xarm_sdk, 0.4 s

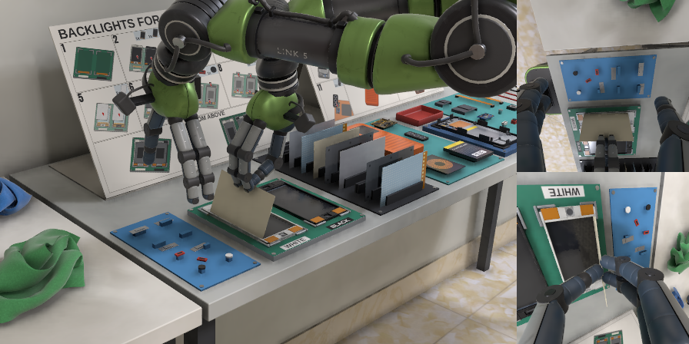R 430 179 883, 2 42 -91, 1 91 42, 0, tips 0 -8 144, 12 5 146, -12 6 146. L 431 319 934, -1 0 -100, 99 -15 -1, 126, tips 0 75 145, 12 -74 147, -12 -74 147. Base. Camera -379 924 1366, 67 -63 -39, -68 -73 3
right.set_servo_cartesian([430.3, 179.3, 882.5, 154.9, 1.0, 178.8])
right.set_gripper_position(0)
right.move_thumb(0.0, -7.9, 144.4)
right.move_index(11.5, 5.2, 146.2)
right.move_middle(-11.5, 5.6, 146.1)
left.set_servo_cartesian([430.6, 319.3, 933.5, -179.7, 0.1, 81.4])
left.set_gripper_position(850)
left.move_thumb(0.0, 75.2, 145.4)
left.move_index(11.5, -74.1, 146.5)
left.move_middle(-11.5, -74.1, 146.5)
base.move(0.0, 0.0, 0.0)

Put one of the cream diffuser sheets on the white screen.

right.set_servo_cartesian([430.1, 167.6, 877.9, 154.9, 1.8, 178.5])
right.set_gripper_position(20)
right.move_thumb(0.0, -12.0, 144.6)
right.move_index(11.5, 9.0, 146.5)
right.move_middle(-11.5, 9.3, 146.3)
left.set_servo_cartesian([430.8, 319.3, 933.4, -179.6, 0.1, 81.4])
base.move(0.1, 0.0, 0.0)
